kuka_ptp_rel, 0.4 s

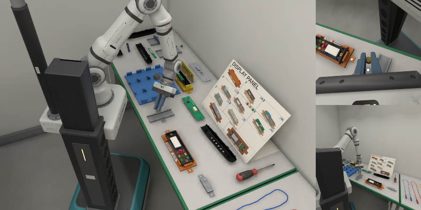R joints 65 36 131 -37 53 1, 77 -296 100, -64 24 -73, 49 86 -15, 11. Torso joints 543. Base. Camera -923 -446 1127, 70 10 -70, 15 -99 0

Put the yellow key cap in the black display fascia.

PTP_REL {A1 9.25, A2 0.83, A3 0.65, A4 -25.45, A5 -0.13, A6 -1.79}
GRIP(0.0)
